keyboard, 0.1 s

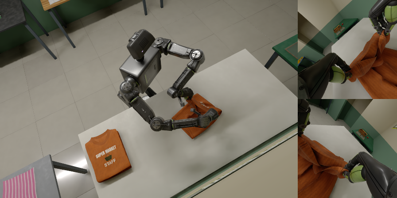R 294 1308 495, 9 99 8, 71 -12 69, 0, tips 16 39 124, 21 52 126, 4 55 125, -12 48 122, -28 49 109. L 161 1307 647, 13 99 5, -91 13 -39, 0, tips 15 -39 125, 21 -54 127, 4 -54 125, -13 -48 122, -28 -49 110. Base. Camera 1479, -10 89 45, 99 12 0

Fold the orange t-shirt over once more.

R> d5 r10 w4 L> d5 r9 w4 j1
